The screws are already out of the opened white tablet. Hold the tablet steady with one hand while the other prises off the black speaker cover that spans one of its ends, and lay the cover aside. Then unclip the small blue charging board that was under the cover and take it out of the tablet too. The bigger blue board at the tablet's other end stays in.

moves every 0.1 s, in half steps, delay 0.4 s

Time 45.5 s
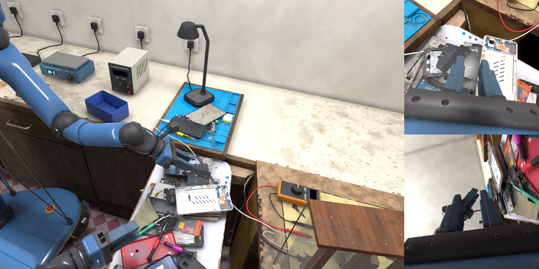C541 R472677349579502561497600502030e353682346 L505676411574565516520501402026e396666438

hold
hold
hold
hold
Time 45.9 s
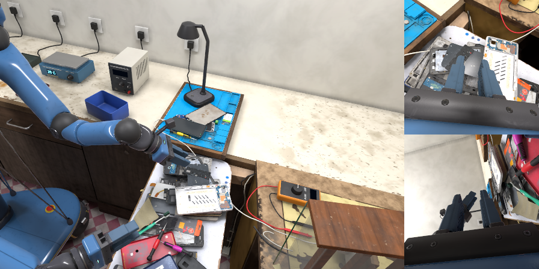C541 R472677349579502561497600502030e353682346 L503675412574564518522502402026e395667438

hold
hold
hold
hold
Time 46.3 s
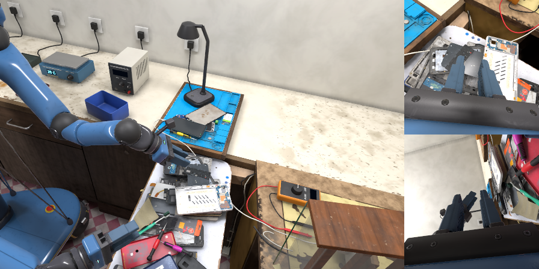C541 R472677349579502561497600502030e353682346 L503675412574564518522502402026e395667438

hold
hold
hold
hold
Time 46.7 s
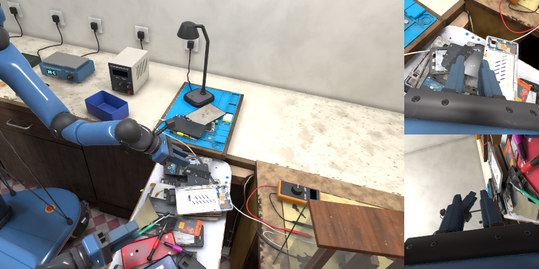C541 R472677349579502561497600502030e353682346 L503675412574564518522502402026e395667438

done
